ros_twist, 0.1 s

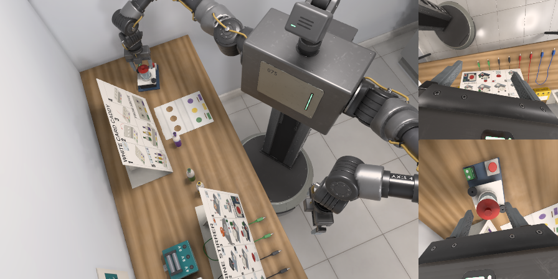R 162 -701 127, 0 0 -100, -66 75 0, 70. L 400 259 327, 0 0 -100, 83 55 0, 110. Base. Camera 719 159 1338, -31 -28 -91, -57 82 -6

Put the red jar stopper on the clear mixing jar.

right_twist: {linear: {x: -0.008, y: 0.047, z: 0.123}, angular: {x: 0.00, y: 0.00, z: 0.00}}
right_gripper: {position: 0.070}
left_twist: {linear: {x: 0.000, y: 0.000, z: 0.000}, angular: {x: 0.00, y: 0.00, z: 0.00}}
left_gripper: {position: 0.110}
cmd_vel: {linear: {x: 0.000, y: 0.000}, angular: {z: 0.00}}
